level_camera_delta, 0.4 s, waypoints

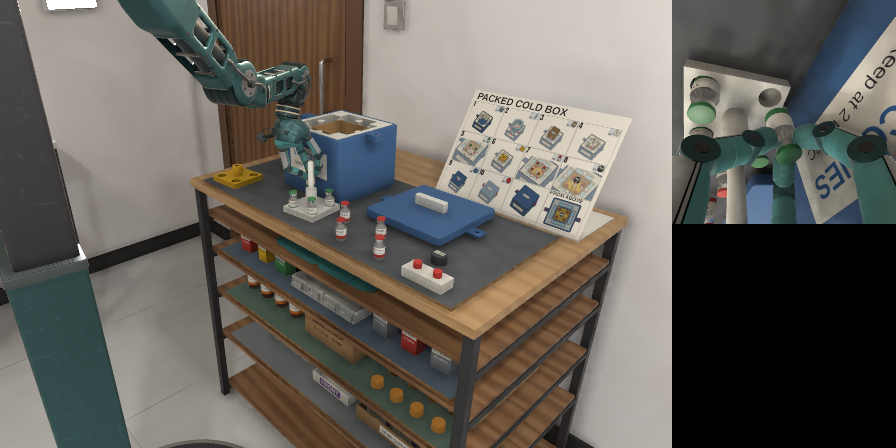R -72 479 1294, 36 93 10, 73 -35 59, 16, tips 0 -15 151, 15 9 152, -14 8 152. Base. Camera 1438, 0 44 90, 100 0 0

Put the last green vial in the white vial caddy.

R500529498501500500485t500506497i488494494m511496495 B500500500
